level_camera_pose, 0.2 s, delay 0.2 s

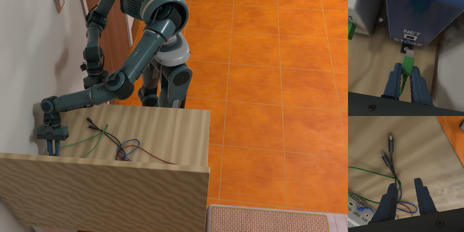R -348 1236 1117, 3 93 -36, 50 30 81, 29. L -510 1286 872, -5 83 -55, -100 0 10, 16. Base. Camera 2162, -2 77 64, 100 2 0
R413809529503593464550530581029 L373822468495583445400500510016 B500500500

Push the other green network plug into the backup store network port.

L373824466496584445400500509000
